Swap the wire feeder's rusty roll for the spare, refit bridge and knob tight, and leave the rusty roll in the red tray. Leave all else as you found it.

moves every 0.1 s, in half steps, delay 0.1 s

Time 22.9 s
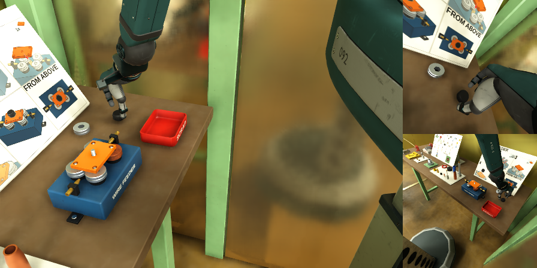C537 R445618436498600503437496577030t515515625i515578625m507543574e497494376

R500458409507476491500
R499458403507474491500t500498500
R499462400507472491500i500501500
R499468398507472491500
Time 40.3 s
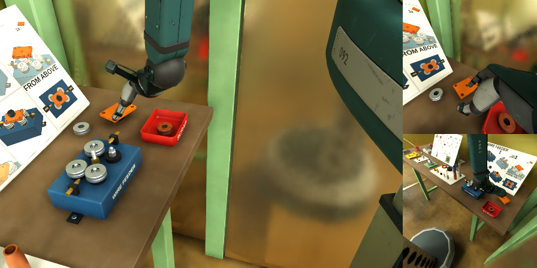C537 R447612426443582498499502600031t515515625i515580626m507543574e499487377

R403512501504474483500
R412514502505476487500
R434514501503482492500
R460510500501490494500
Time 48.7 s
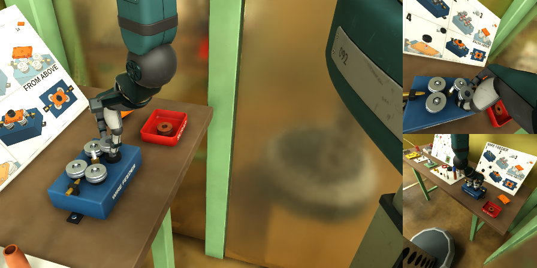C537 R453606385484598490442499582021t517522625i516572625m506545562e488467363

R500514500
R500510500
R500514500
hold
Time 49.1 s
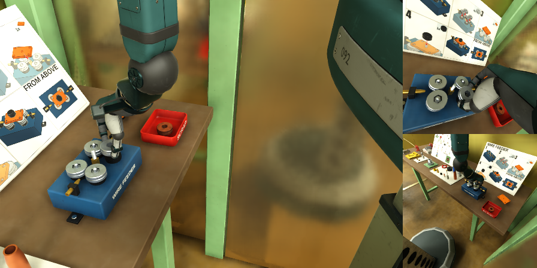C537 R453608385484598490442499582022t517522625i516571625m506545562e488470363

R502514498t500508498i500494499
Rt500503499i500498500
Rt500499500i500502500
Rt500498500i500504500
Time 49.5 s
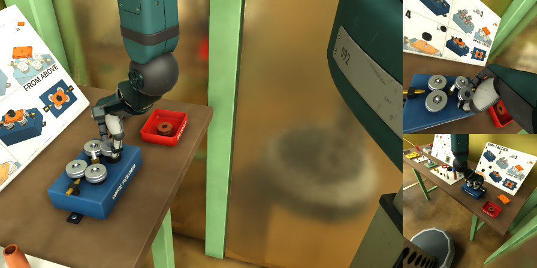C537 R453608385483598491442498582023t517520624i516570624m506545562e488470363

Rt500497500i500505501
hold
Ri500505502
Ri500506502
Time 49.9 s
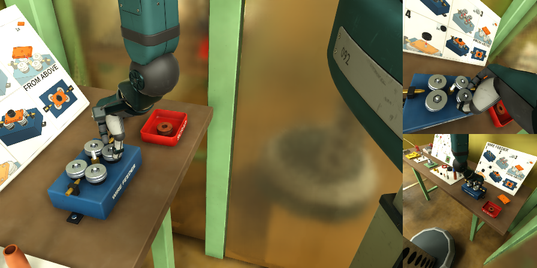C537 R453608385483598491442498582026t517517625i516571624m506545562e488470364

Ri499507501
Ri499508501
Ri499508501
Ri499509502
Ri499510502
R498510498
R498498500i499511502
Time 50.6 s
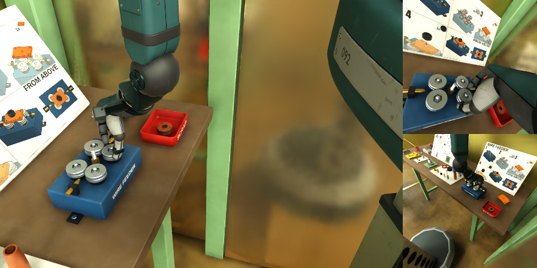C537 R453608385483598491442498582027t517517625i516572624m506545562e488470363

R497484506
R493476525503496494500t500499500m500500501
R491474545507492491500t499492500i500503499m500499505
R486484572513488489500t498490500i500503499m500499506
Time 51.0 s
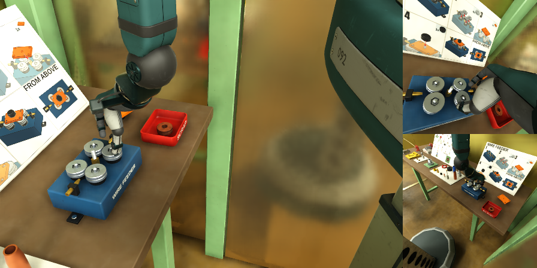C537 R452605389486599492440498580033t517516625i515583626m506545563e490466364

R480500595516484484500m500500506
R479510605518480482500t499496500m500500506
R481514605518480484500i500501500m500499505
R481518603518480484500m500499504
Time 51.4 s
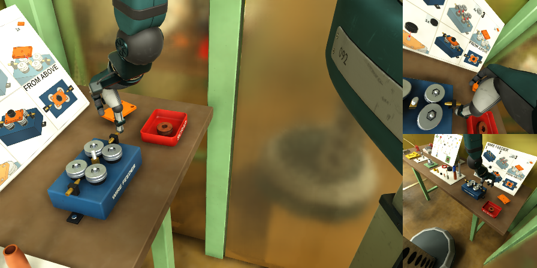C537 R449605409498600502430497572043t515507625i515586625m506544571e493471370

R481526603516480484500
R483532599516480484500
R484534590514480484500
R489528566511486489500
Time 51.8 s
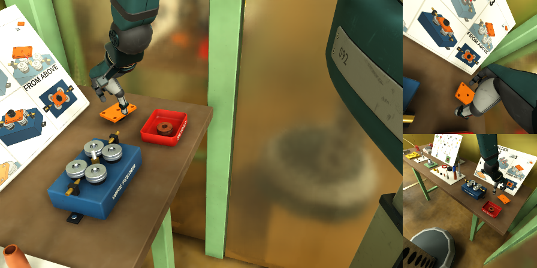C537 R445611431510599514420499560043t515507625i515586625m506544574e496486374

R494518541508492495500
R498510518506496497500
R499504506
hold
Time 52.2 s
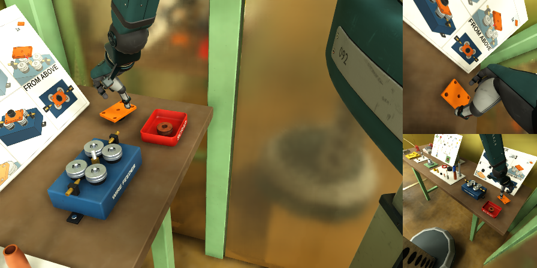C537 R444614439513597519417500555043t515507625i515586625m506544574e497491375

hold
R500500498500500500500
hold
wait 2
R500508502t500501500
